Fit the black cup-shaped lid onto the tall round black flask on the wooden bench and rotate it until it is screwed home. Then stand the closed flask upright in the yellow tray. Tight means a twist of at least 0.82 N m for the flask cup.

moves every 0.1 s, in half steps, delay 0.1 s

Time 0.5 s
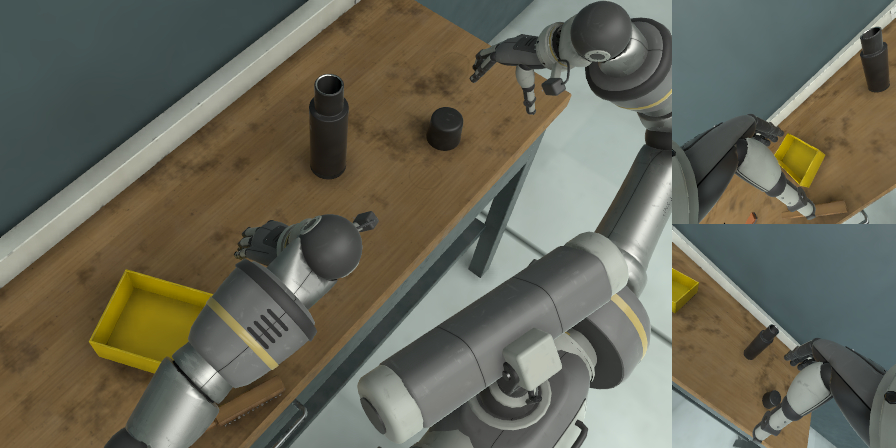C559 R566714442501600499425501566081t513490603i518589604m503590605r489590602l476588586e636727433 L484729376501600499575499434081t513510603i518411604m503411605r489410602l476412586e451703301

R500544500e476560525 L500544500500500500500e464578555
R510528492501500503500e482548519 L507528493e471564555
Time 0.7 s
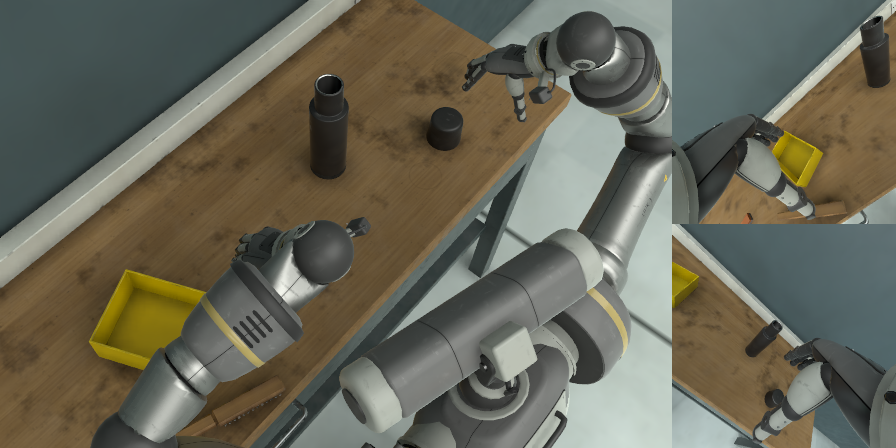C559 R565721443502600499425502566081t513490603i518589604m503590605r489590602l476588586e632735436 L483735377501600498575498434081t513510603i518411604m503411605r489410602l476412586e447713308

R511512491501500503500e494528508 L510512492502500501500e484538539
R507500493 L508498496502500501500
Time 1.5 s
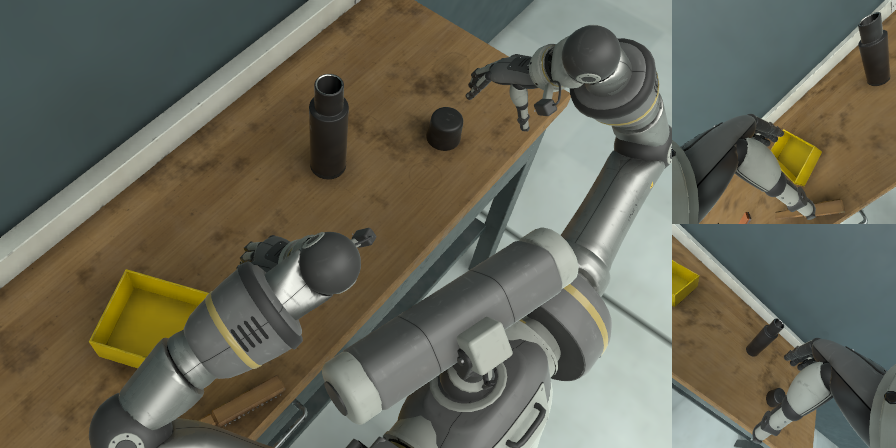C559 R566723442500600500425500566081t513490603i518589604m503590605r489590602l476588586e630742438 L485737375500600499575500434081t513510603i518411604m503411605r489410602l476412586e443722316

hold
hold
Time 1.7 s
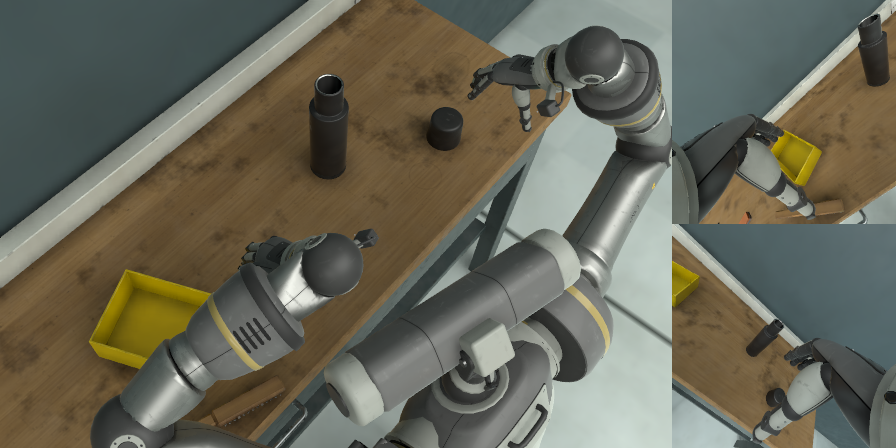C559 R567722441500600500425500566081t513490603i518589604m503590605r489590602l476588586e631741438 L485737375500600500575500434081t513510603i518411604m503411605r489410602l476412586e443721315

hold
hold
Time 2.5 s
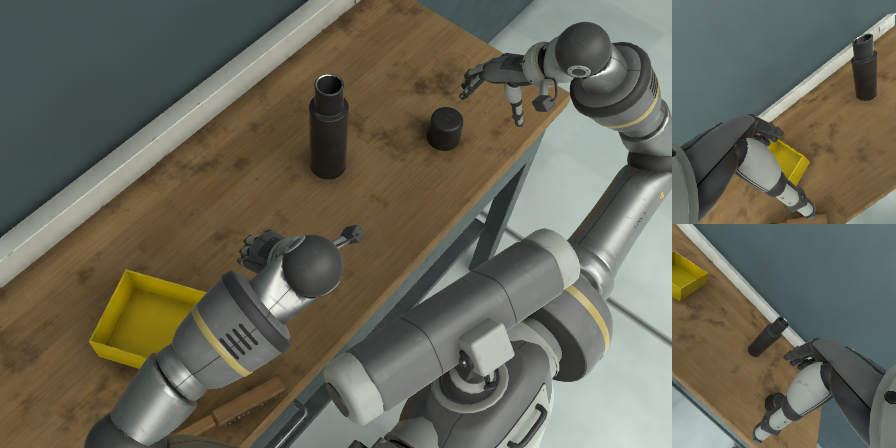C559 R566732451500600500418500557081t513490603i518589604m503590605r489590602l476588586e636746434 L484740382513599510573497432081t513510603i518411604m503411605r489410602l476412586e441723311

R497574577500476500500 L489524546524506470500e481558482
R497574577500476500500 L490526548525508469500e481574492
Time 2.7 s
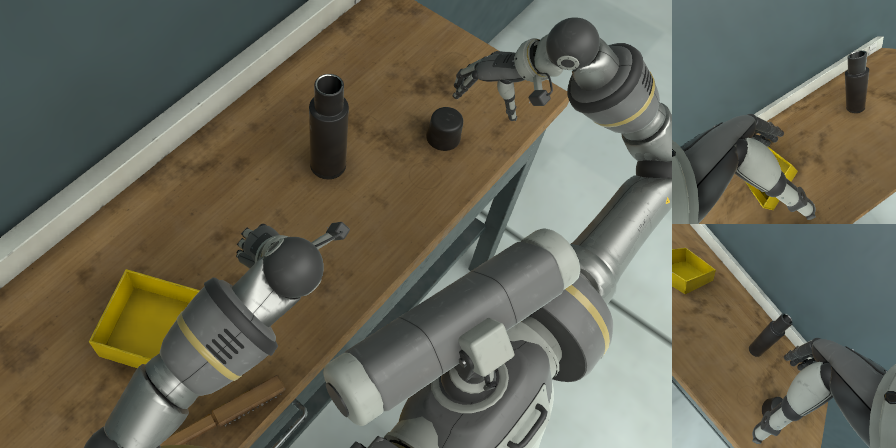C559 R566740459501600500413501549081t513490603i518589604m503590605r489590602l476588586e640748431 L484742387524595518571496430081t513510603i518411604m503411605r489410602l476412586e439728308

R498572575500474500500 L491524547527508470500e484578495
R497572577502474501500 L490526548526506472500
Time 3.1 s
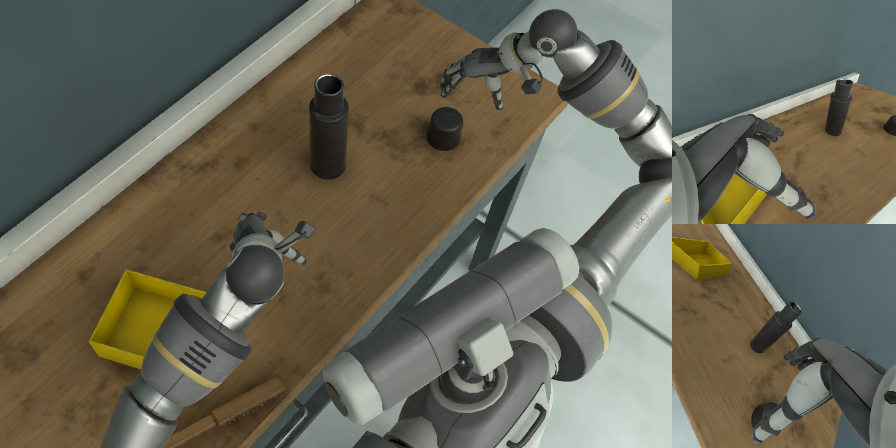C559 R565756476500600500405500531081t513490603i518589604m503590605r489590602l476588586e642750430 L482748398545583534566495425081t513510603i518411604m503411605r489410602l476412586e436743307

R495574576500474500500 L491528547525506469500
R495574576500474500500 L490528548524506470500
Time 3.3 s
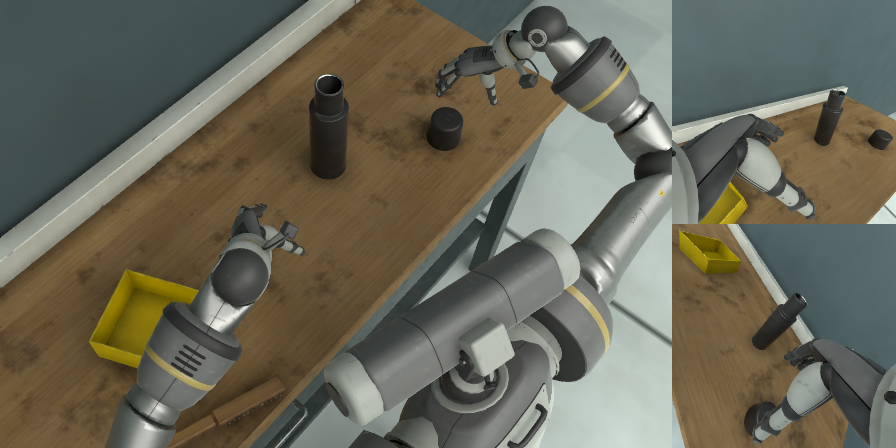C559 R565764484501600499402501521081t513490603i518589604m503590605r489590602l476588586e640750432 L481750403556573540563494422081t513510603i518411604m503411605r489410602l476412586e436751306

R496574574502476501500 L491526549524508470500
R498576568502478501500 L494526549525508469500
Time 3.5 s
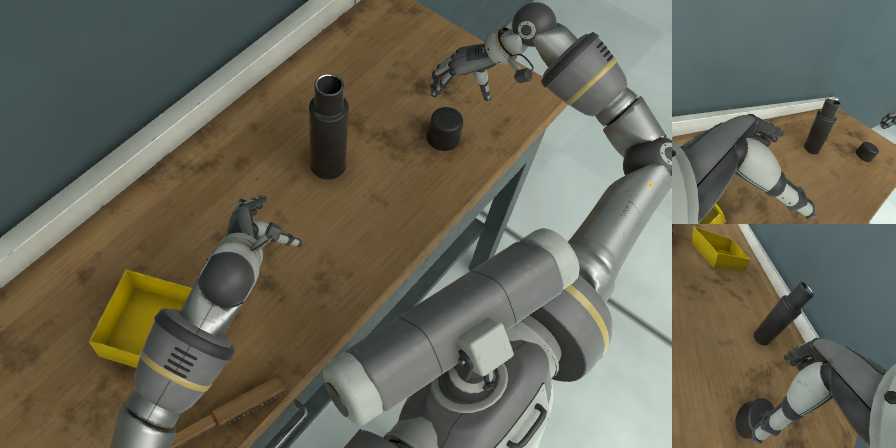C559 R564772493500600499401501512081t513490603i518589604m503590605r489590602l476588586e636749435 L481753409564563544560495420081t513510603i518411604m503411605r489410602l476412586e436758306

R498578554501482498500 L492528548525506469500
R498578539501486498500 L492528548524506470500
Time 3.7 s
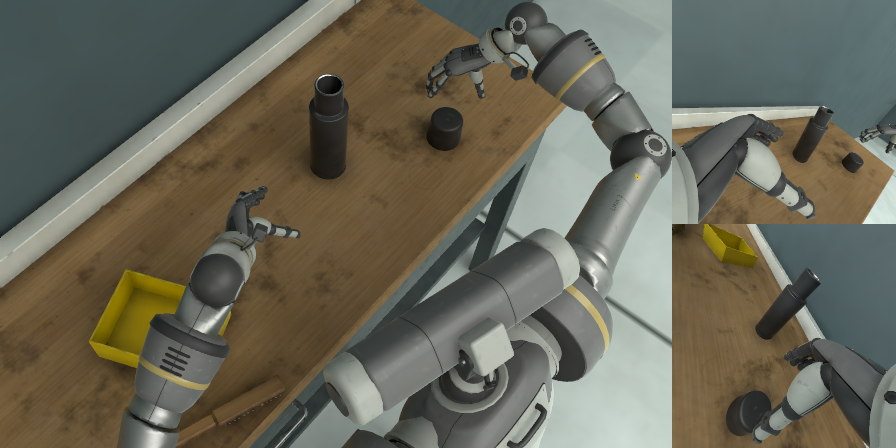C559 R564781500500600499400500504081t513490603i518589604m503590605r489590602l476588586e631750439 L480755414572550548557496418081t513510603i518411604m503411605r489410602l476412586e437766307

R499572523502492501500 L493524543522506474500
R501562510 L495520537520504477500
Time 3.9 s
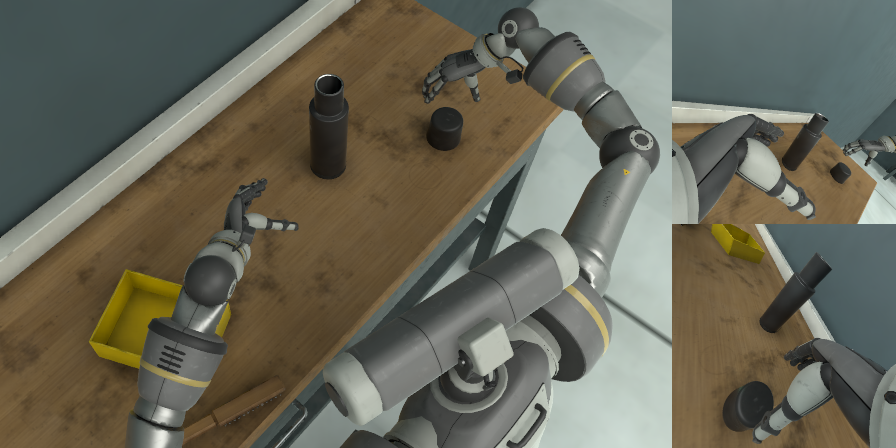C559 R563789504501600499400501499081t513490603i518589604m503590605r489590602l476588586e627751441 L479758420578537550555497416081t513510603i518411604m503411605r489410602l476412586e439773308

R502544501 L497514527515502484500
R501528498 L496510517508502491500
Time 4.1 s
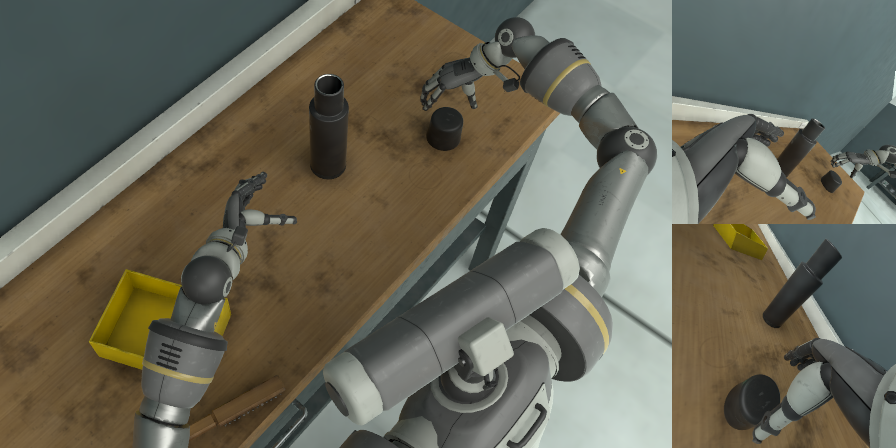C559 R563796504500600500400500499081t513490603i518589604m503590605r489590602l476588586e627752441 L479759423582528551553499415081t513510603i518411604m503411605r489410602l476412586e441778310

R501514498 L497506508503500495500
R500504500
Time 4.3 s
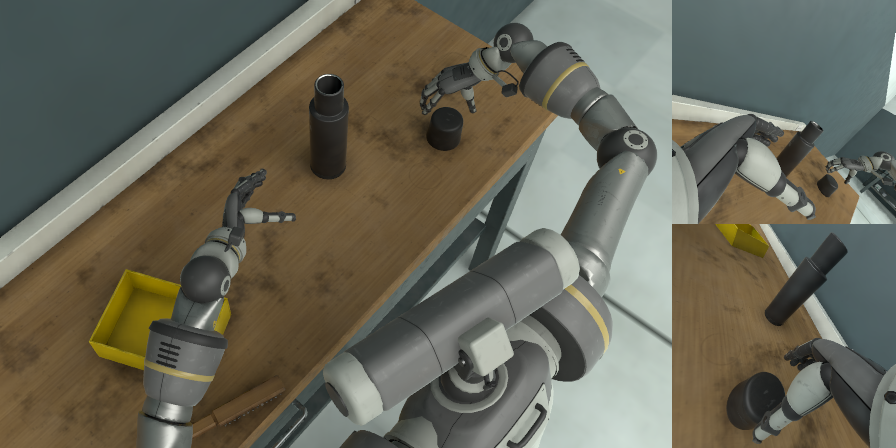C559 R563798504500600500400500499081t513490603i518589604m503590605r489590602l476588586e627752441 L479760425583524551553500415081t513510603i518411604m503411605r489410602l476412586e442781311

hold
hold
hold
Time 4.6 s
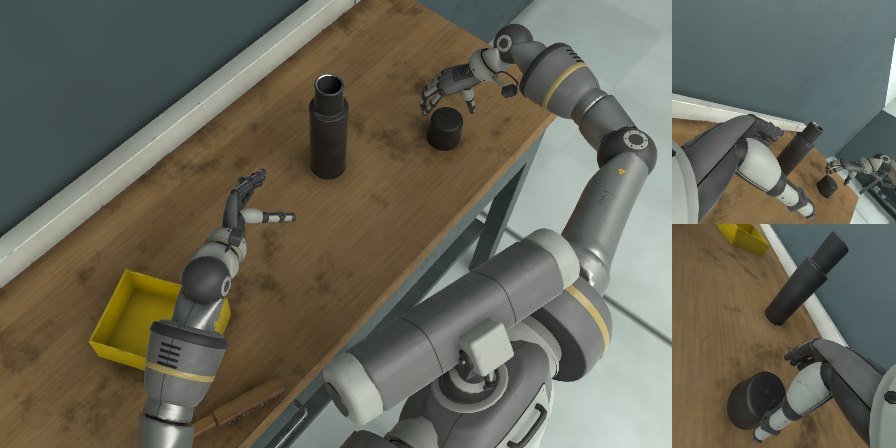C559 R563798504500600500400500499081t513490603i518589604m503590605r489590602l476588586e627752441 L479760425582524551553499415081t513510603i518411604m503411605r489410602l476412586e442781311

L505500503500502500500e497492501
L516500508502506497500e497486508
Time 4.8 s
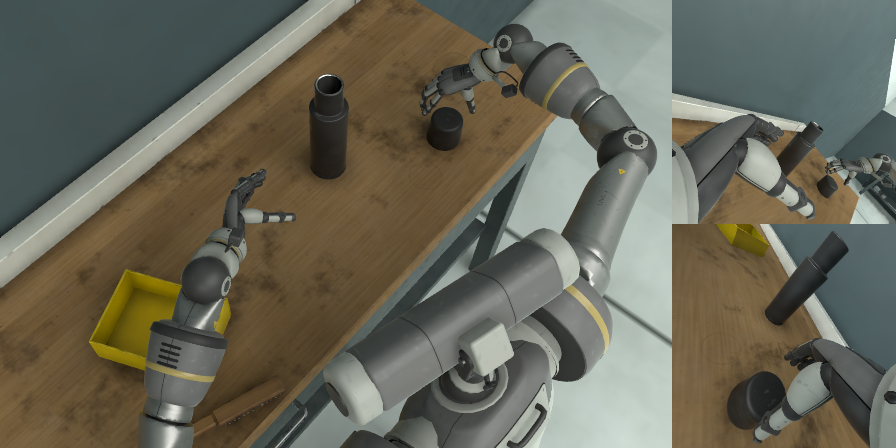C559 R563798504500600500400500499081t513490603i518589604m503590605r489590602l476588586e627752441 L479760425583524551553499415081t513510603i518411604m503411605r489410602l476412586e442781311

L531500518502510494500e500484519
L544502527504514491500e501480532
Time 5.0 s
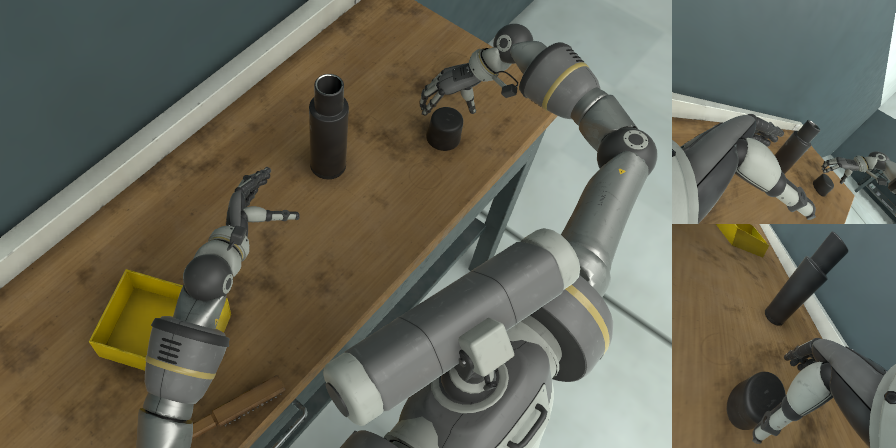C559 R563798504500600500400500499081t513490603i518589604m503590605r489590602l476588586e627752441 L481760426584522549550499414081t513510603i518411604m503411605r489410602l476412586e441780312

L552502534503516488500e501472539
L553506540503514485500e501464546
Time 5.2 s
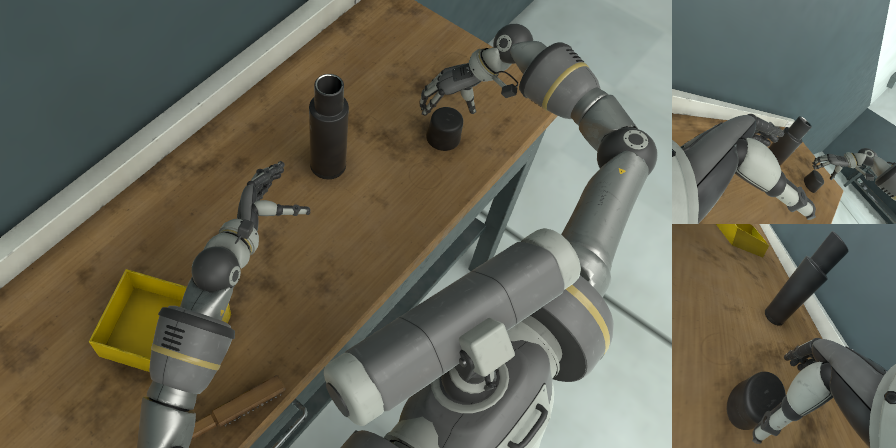C559 R563798504500600500400500499081t513490603i518589604m503590605r489590602l476588586e627752441 L487760430588518544545499411081t513510603i518411604m503411605r489410602l476412586e442778315

L551510546503510485500e503456550
L542518552502504487500e506450552
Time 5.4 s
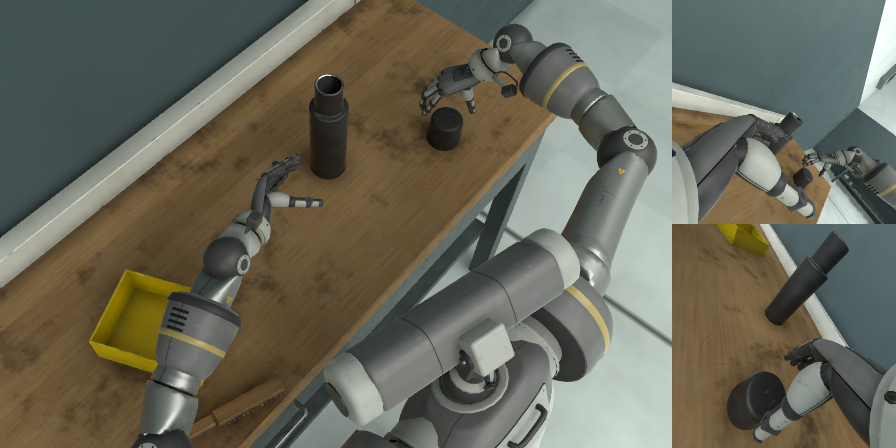C559 R563798504500600500400500499081t513490603i518589604m503590605r489590602l476588586e627752441 L491761433590514541541498409081t513510603i518411604m503411605r489410602l476412586e442774320

L526524558499496490500e508444553
L510532562496486495500e511440553
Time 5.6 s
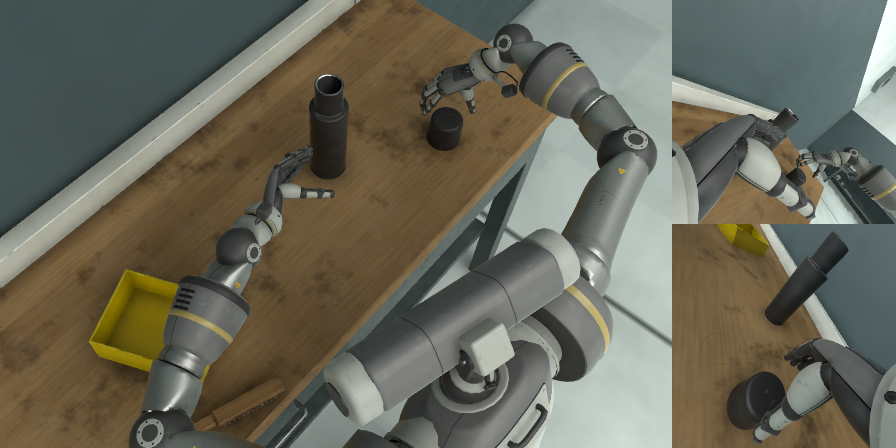C559 R563798504500600500400500499081t513490603i518589604m503590605r489590602l476588586e627752441 L497763440592508539540496408081t513510603i518411604m503411605r489410602l476412586e442769326

L491538561496480499500e514436548
L471538558497474505500e516436542
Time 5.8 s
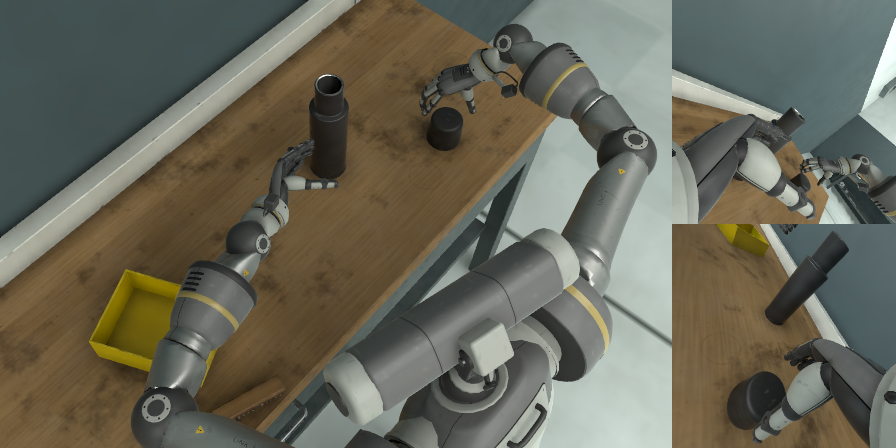C559 R563798504500600500400500499081t513490603i518589604m503590605r489590602l476588586e627752441 L497767447589507545545494411081t513510603i518411604m503410605r489410602l476412586e443763332

L454538551496470509500e516438537
L441534545496466514500e518440531
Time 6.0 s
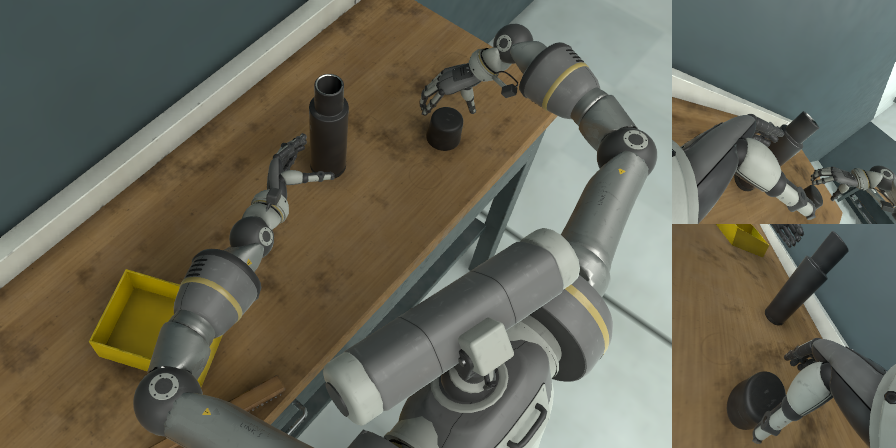C559 R563798504500600500400500499081t513490603i518589604m503590605r489590602l476588586e627752441 L493771453584509553554494416081t513510603i518411604m503410605r489410602l476412586e445757336

L441526535496470517500e517448525
L450516525497476515500e516458520
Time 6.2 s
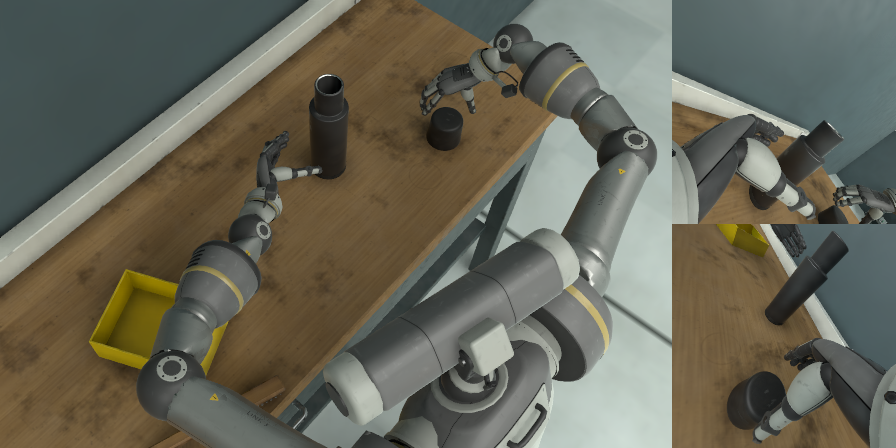C559 R563798504500600500400500499081t513490603i518589604m503590605r489590602l476588586e627752441 L486775458576515563564496423081t513510603i518411604m503410605r489410602l476412586e447751340

L461512515498482511500e512470515
L476506508498488506500e506482509
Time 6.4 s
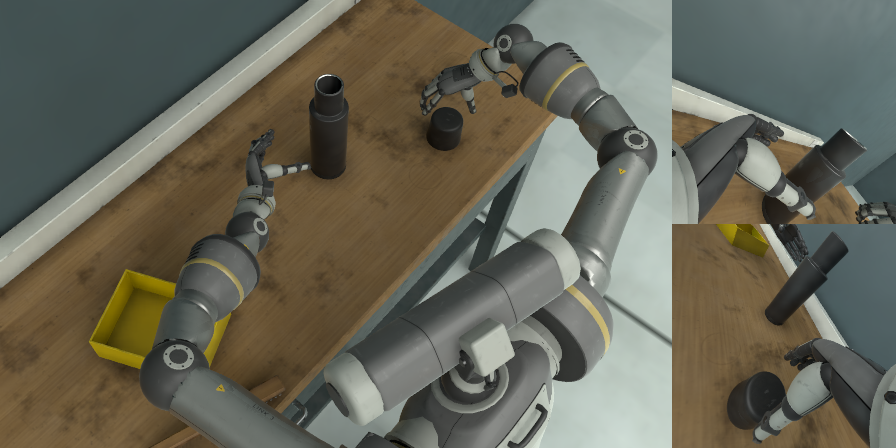C559 R563798504500600500400500499081t513490603i518589604m503590605r489590602l476588586e627752441 L481776461570519569570499429081t513510603i518411604m503410605r489410602l476412586e448746342

hold
L499500502
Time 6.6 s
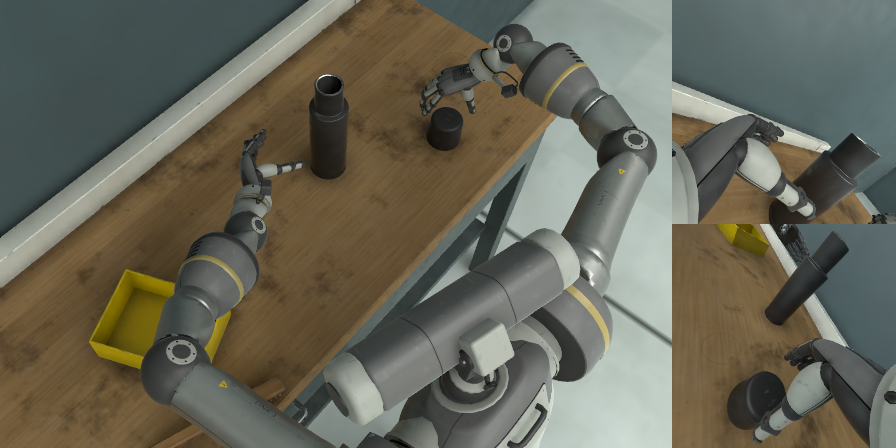C559 R563798504500600500400500499081t513490603i518589604m503590605r489590602l476588586e627752441 L478777461567521571573500431081t513510603i518411604m503410605r489410602l476412586e449744343

hold
hold
Lt500505498i501493497m500491499r499492497l498496498
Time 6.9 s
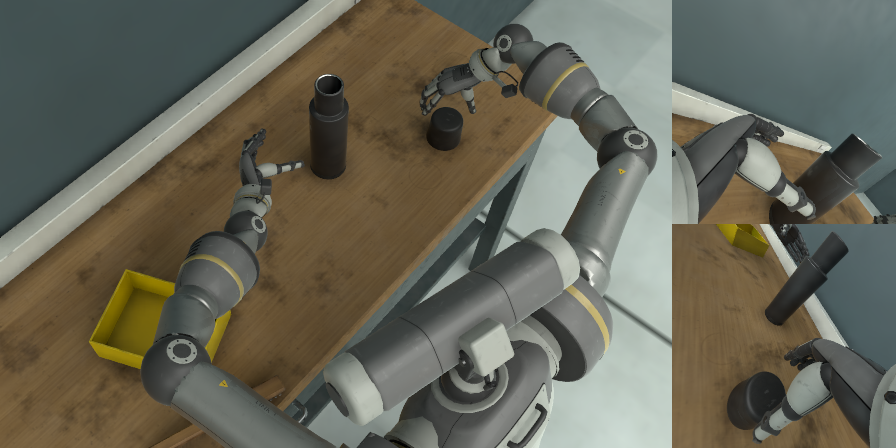C559 R563798504500600500400500499081t513490603i518589604m503590605r489590602l476588586e627752441 L478777462567521571573500431081t513510603i518411604m503410605r489410602l476412586e449744343

Lt501509496m500487496r498486494l497495496
Li501493497m500487497
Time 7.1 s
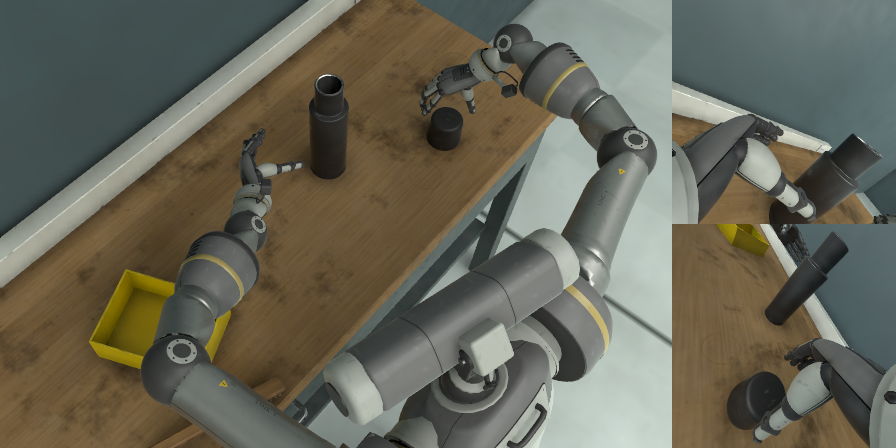C559 R563798504500600500400500499081t513490603i518589604m503590605r489590602l476588586e627752441 L478777462567521571573500431081t513513602i518408603m503406605r489406601l476411585e449744343

Li501493497m500490497r499492496l498496497
Li501493496m500494498l499496497
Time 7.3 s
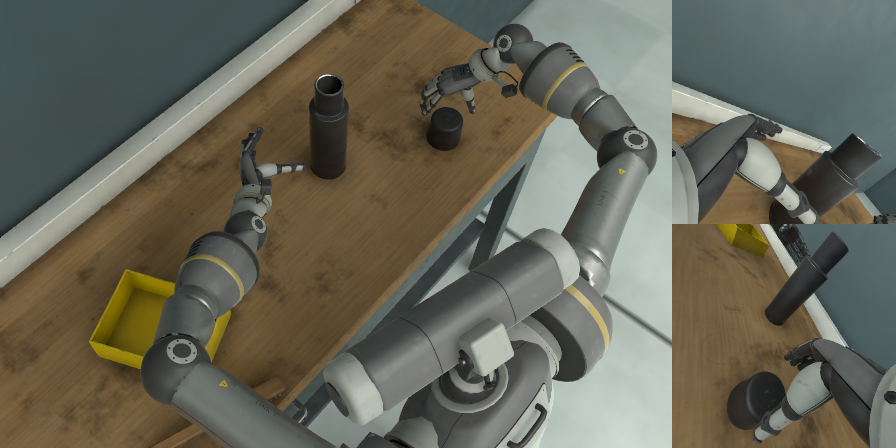C559 R563798504500600500400500499081t513490603i518589604m503590605r489590602l476588586e627752441 L478777462567521571573500431081t513518600i519404602m503397602r488397597l474410584e449744343

Li501493496m500496499l499496497
Lm500498499l499496497
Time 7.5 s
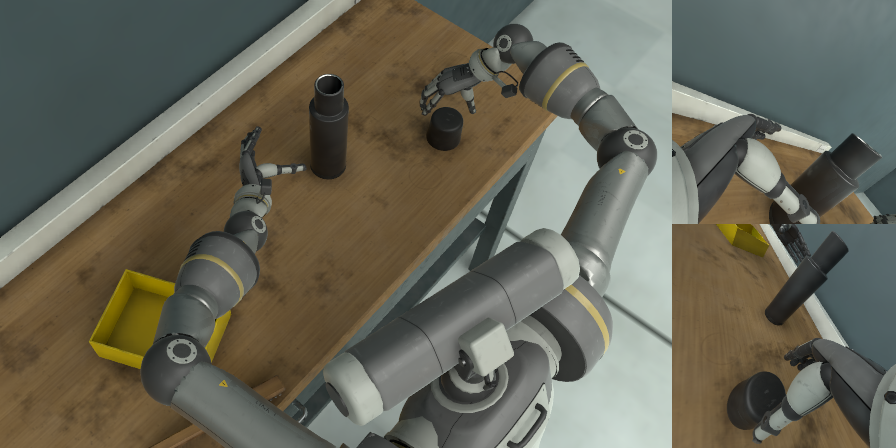C559 R563798504500600500400500499081t513490603i518589604m503590605r489590602l476588586e627752441 L478777462567521571573500431081t514519600i519402600m503393601r488395596l474408583e449744343

Li500495497
Li500497498
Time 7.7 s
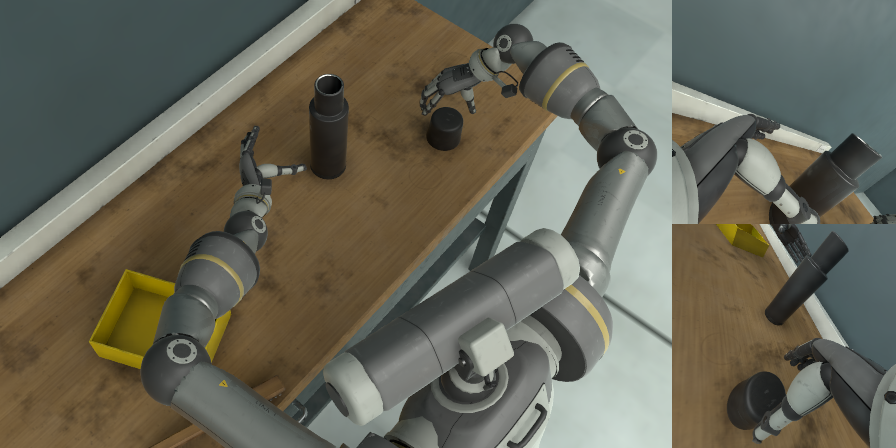C559 R563798504500600500400500499081t513490603i518589604m503590605r489590602l476588586e627752441 L478777462567521571573500431081t514519599i520398598m503392601r488395596l473406581e449744343

hold
hold
R502510501 L507502507
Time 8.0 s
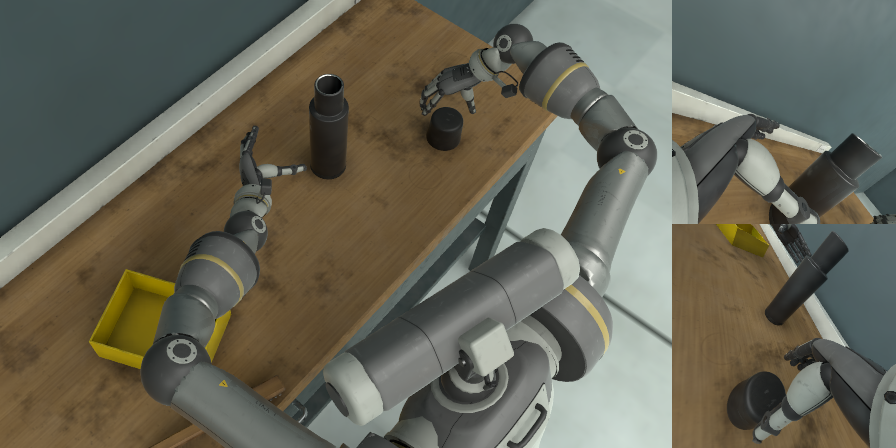C559 R563798504500600500400500499081t513490603i518589604m503590605r489590602l476588586e627752441 L478777462567521571573500431081t514520599i519397598m503392600r488395596l473404580e449744343

R503520499 L518506517
R504532501 L529514529
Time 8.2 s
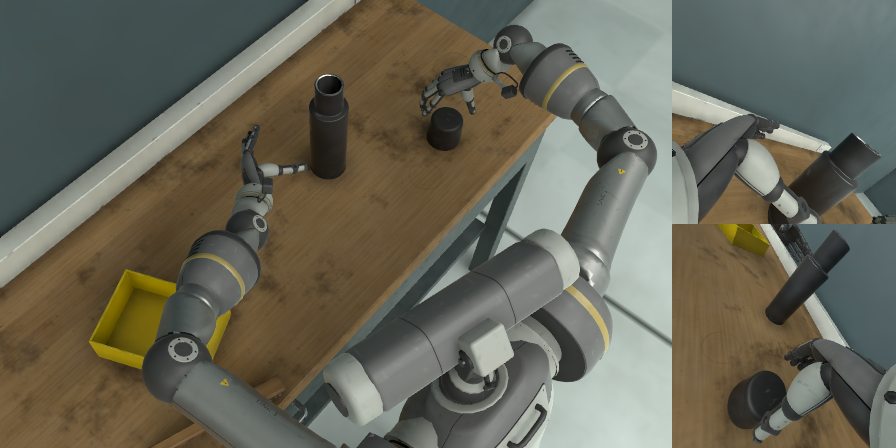C559 R564799504500600500400500499081t513490603i518589604m503590605r489590602l476588586e627753441 L480777463567521571573500431081t514520599i519397598m503392600r488395596l473404580e450744344

R503538499500498500500 L538516537
R500540500 L542516542
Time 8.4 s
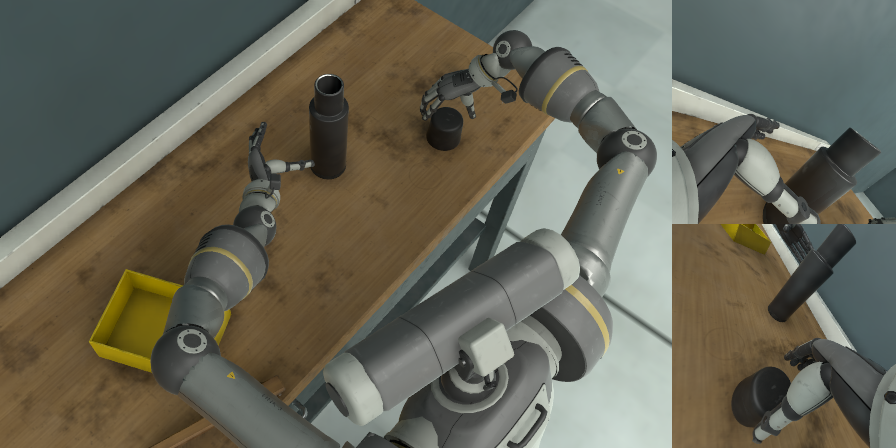C559 R564803504500600500400500499081t513490603i518589604m503590605r489590602l476588586e627753441 L483779466567521571573500431081t514520599i519397598m503392600r488395596l473404580e452745347

R500536500 L543518543
R500528500 L542518542
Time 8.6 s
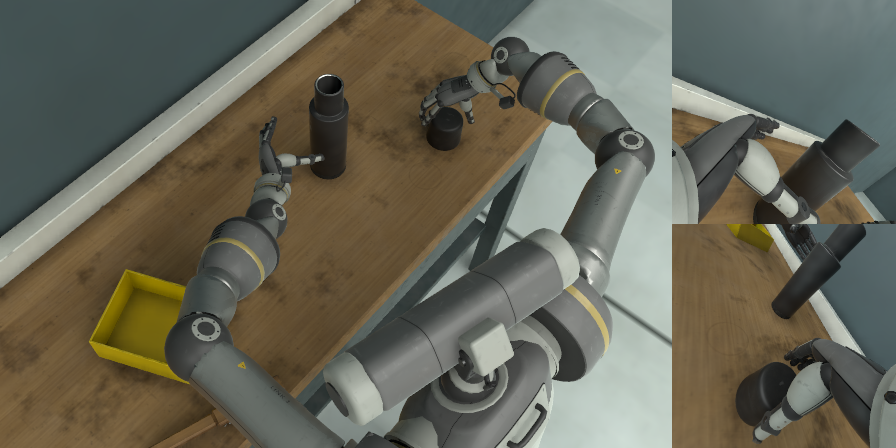C559 R564808504500600500400500498081t513490603i518589604m503590605r489590602l476588586e626754442 L488781471567521571573500431081t514520599i519397598m503392600r488395596l473404580e456746352

R500518500 L542516542e540524538
R500508500 L540514541e539530535
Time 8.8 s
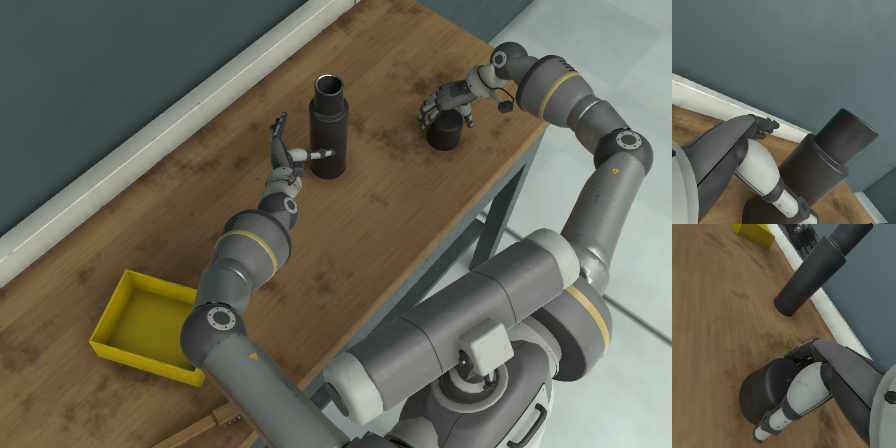C559 R564810504500600500400500498081t513490603i518589604m503590605r489590602l476588586e626754442 L492783476567521571573500431081t514520599i519397597m503392600r488395596l473404580e460748357

L538512540e540532531
L535510538e541532529
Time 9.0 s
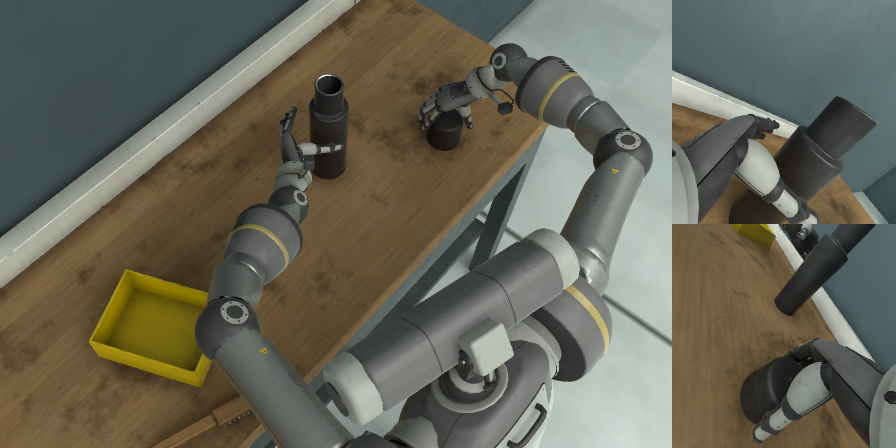C559 R564811504500600500400500498081t513490603i518589604m503590605r489590602l476588586e626755442 L497784480567521571573500431081t514520599i519397597m503392600r488395596l473404580e464752361

L535510535e542530528
L527510528e533524522
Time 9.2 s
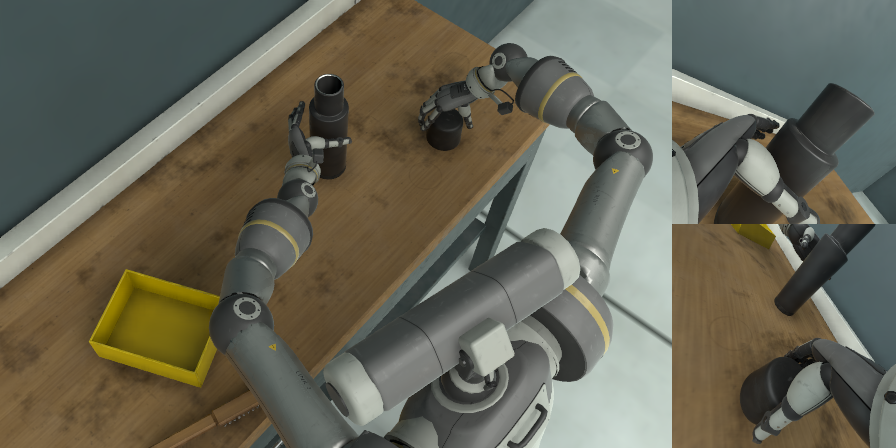C559 R564811504500600500400500498081t513490603i518589604m503590605r489590602l476588586e626754442 L501785485567521571573500431081t514520599i519397597m503392600r488395596l473404580e469755364

L518506519e523516515
R500500500 Le513508506
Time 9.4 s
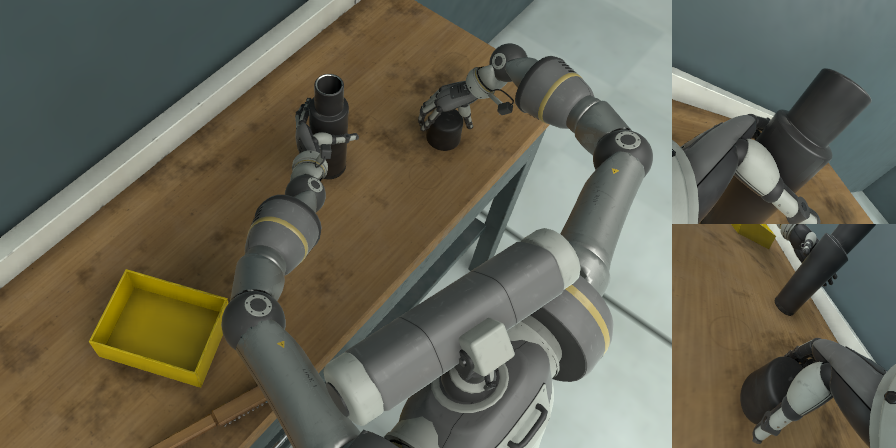C559 R564811504500600500400500498081t513490603i518589604m503590605r489590602l476588586e626755442 L503786487567521571573500431081t514520599i519397597m503392600r488395596l473404580e473758367

L502500501
hold
